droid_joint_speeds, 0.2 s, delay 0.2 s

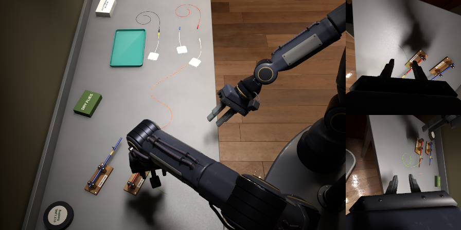R joints -2 16 25 126 17 11 59, 400 20 114, 36 63 -69, 67 34 66, 30. L joints 9 18 10 93 -24 70 -38, 458 283 115, 0 0 -100, 73 69 0, 50. Torso joints 447. Camera 165 536 1011, 34 -43 -84, -82 -57 -5

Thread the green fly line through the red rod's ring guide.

[-0.01, -0.09, 0.00, -0.01, 0.01, 0.10, 0.03, 0.73, -0.09, 0.03, 0.04, -0.14, 0.00, 0.15, 0.07, 0.55, 0.000]
